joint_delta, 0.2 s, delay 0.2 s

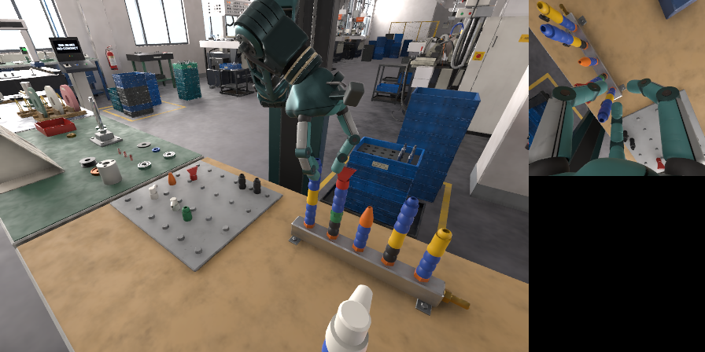R joints -18 20 108 54 -107 113, 441 233 232, 11 23 -97, 32 -93 -18, 34, tips 0 -25 152, 23 13 153, -22 13 152. Torso joints 842. Base. Camera 815 308 438, -76 -38 -52, -45 89 -1

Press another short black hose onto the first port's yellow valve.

R626399575510480532500t500500500i500500500m500500500
